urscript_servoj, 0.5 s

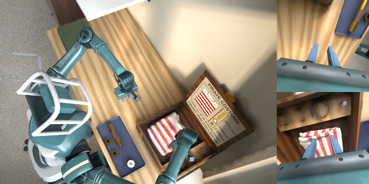R joints 122 51 -120 88 -70 87 121, 498 -323 128, 0 0 -100, -100 0 0, 40. L joints 114 21 -93 104 -68 90 -8, 381 27 163, 1 0 -100, -100 1 -1, 28. Torso joints 250. Base. Camera 141 -423 1284, 25 36 -90, 87 -48 5
servoj([2.1278, 0.8977, -2.0904, 1.5369, -1.2291, 1.5203, 2.1161]) # right
rq_move(163) # right
servoj([1.9885, 0.3729, -1.6289, 1.8226, -1.1786, 1.5635, -0.1395]) # left
rq_move(191) # left
set_torso([0.250])
set_base([0.000, 0.000, 0.0000])

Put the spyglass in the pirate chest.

servoj([2.1272, 0.8975, -2.0906, 1.5360, -1.2294, 1.5194, 2.1152]) # right
servoj([1.9880, 0.3723, -1.6291, 1.8214, -1.1791, 1.5634, -0.1398]) # left
set_base([-0.056, 0.065, 0.0012])
